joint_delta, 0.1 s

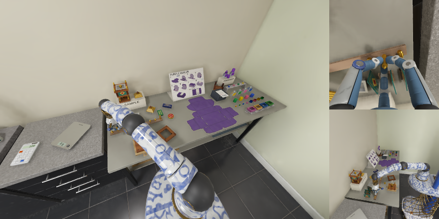R joints -33 69 -1 41 1 69 -18, 609 348 50, 2 1 -100, 64 76 2, 7, tips 0 -11 146, 11 6 146, -10 6 146. Torso joints 581. Base. Camera 19 129 759, 68 -19 -70, -27 -96 0

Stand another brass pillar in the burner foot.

R500454501539498506496493t500511494i485491491m515492491
